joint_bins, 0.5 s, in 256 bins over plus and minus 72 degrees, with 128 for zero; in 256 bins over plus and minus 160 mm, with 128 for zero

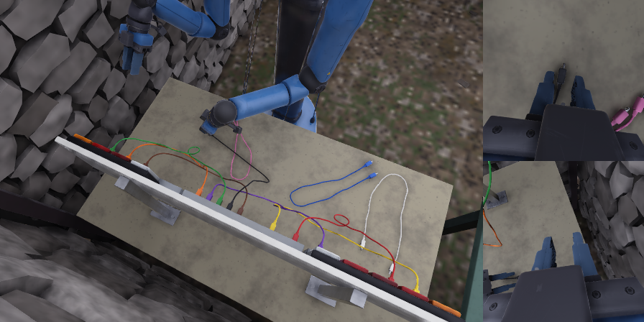R joints 20 0 145 14 -104 -12, 466 -301 296, 67 0 -74, 0 -100 0, 26. L joints -30 2 98 24 -82 -54, 414 -80 54, 5 -50 -86, -99 -11 0, 26. Torso joints 683. Base. Camera 743 393 1042, -27 -26 -93, -59 81 -5

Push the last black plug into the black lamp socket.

128 128 128 128 128 128 72 127 129 119 128 136 125 72 128 128 128 128
